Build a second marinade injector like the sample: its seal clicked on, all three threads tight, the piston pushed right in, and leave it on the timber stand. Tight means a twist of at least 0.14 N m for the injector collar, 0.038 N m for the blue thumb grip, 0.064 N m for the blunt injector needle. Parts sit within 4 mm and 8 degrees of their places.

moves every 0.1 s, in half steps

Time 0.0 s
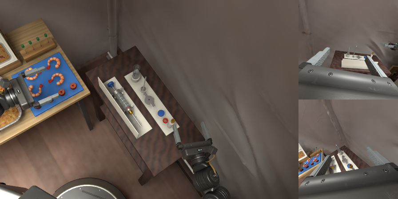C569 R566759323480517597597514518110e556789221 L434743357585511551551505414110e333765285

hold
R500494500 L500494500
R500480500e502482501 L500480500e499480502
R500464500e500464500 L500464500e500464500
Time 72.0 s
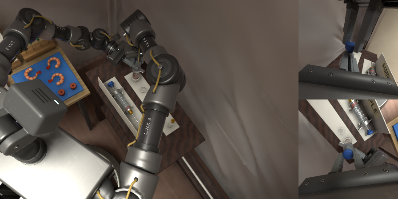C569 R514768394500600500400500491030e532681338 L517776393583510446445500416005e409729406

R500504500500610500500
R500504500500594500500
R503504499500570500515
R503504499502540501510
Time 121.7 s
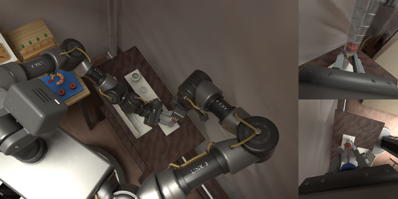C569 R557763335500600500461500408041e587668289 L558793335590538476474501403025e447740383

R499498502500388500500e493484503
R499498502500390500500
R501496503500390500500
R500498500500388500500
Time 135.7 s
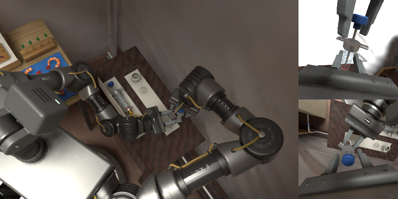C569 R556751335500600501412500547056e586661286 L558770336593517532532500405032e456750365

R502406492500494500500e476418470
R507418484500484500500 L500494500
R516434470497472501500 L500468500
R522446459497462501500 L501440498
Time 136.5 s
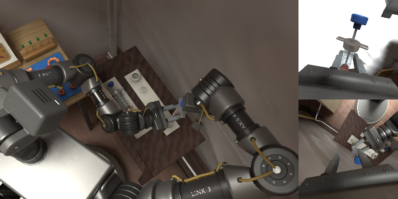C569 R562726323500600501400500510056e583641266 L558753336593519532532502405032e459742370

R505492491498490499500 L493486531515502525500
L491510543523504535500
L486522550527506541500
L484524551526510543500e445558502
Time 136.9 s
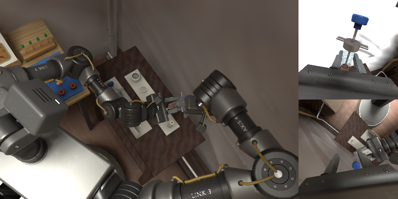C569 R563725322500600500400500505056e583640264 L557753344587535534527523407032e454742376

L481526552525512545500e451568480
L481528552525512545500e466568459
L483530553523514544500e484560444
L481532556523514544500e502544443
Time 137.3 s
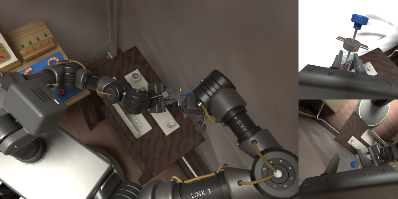C569 R563725321500600500400500505056e583640265 L553759355576555534507546411032e447756368

L478536557523514544500e513528447
L475538557520516545500e523514453
R498498499 L474542559519516546500e530502465
L473546561519516546500e532490477
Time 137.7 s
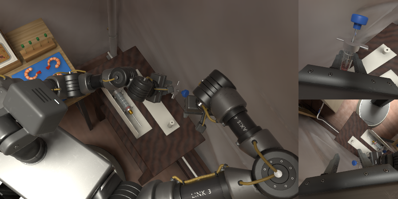C569 R563725321500600500400500505056e583640265 L548768368559572537480557420032e450759359

L472550563516518547500e534480490
L469550568512518547500e535468504
R500500500 L466554568507520546500e529464515
L466556568505524547500e525458529
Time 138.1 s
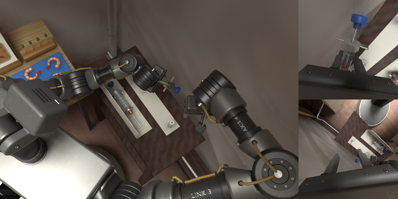C569 R563725321500600500400500505056e583640265 L542779382537585537451552431032e456754359

L467556567499526544500e522442548
L470556566494528541500e521418571
L473560556492524533500e512414574
L476564544492516521500e509422559
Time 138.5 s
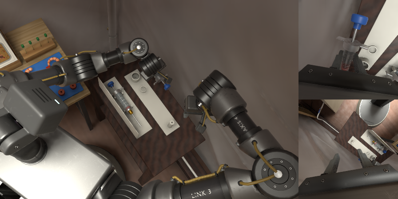C569 R563725321500600500400500505056e583640264 L536792395518594530425533442032e460739372

L481562528494508510500e504450537
L488554516e500478516
L493546508e498496503
L496538507
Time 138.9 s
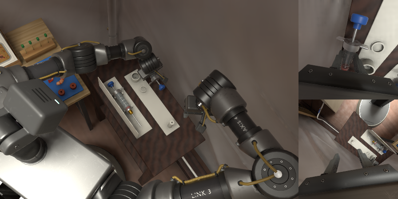C569 R563725321500600500400500505056e583640264 L533805399514595527422527444032e461732377

L498528503
L499518502
L500508500
hold
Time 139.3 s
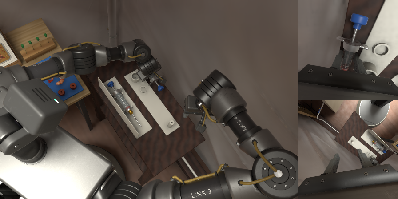C569 R563725321500600500400500505056e583640265 L533809400514595527422528444032e461732376

hold
hold
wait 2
L498500499502500501515
L498500499502500501511
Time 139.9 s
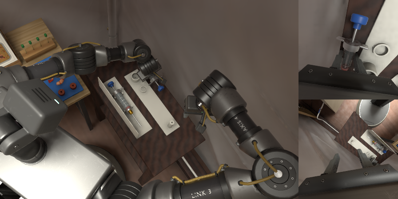C569 R563725321500600500400500505056e583640265 L533809400514595527422528444032e461732376

hold
hold
L498486496e499490509
L494458490e498474520
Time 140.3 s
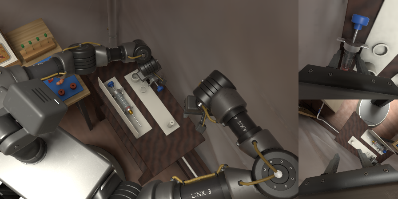C569 R563725321500600500400500505056e583640264 L533808400514595528422528444043e461732377

L492430486e501456526
L493416484e505442526
L494416490e508432526
L496422495e508434521
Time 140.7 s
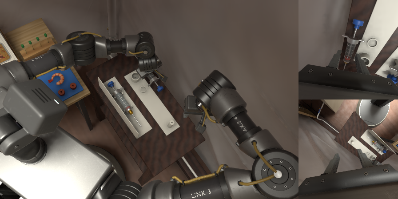C569 R563725321500600500400500505056e583640264 L531793397515595528422529444043e461721382

L499436497e508442514
L499456497e507454509
L499476497e500468507
L498490499
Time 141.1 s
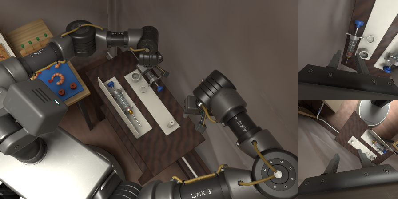C569 R563725321500600500400500505056e583640264 L531783397514595528422528444043e463711385

hold
hold
hold
L500500500
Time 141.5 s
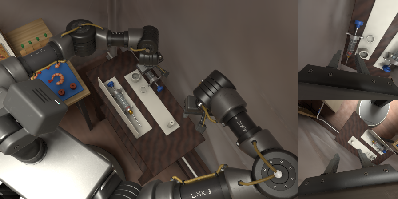C569 R563725321500600500400500505056e583640264 L531782397514595528422528444043e463711385

hold
hold
hold
hold
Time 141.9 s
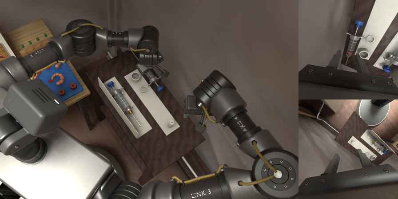C569 R563725321500600500400500505056e583640264 L531782397514595528422528444043e463711385

done
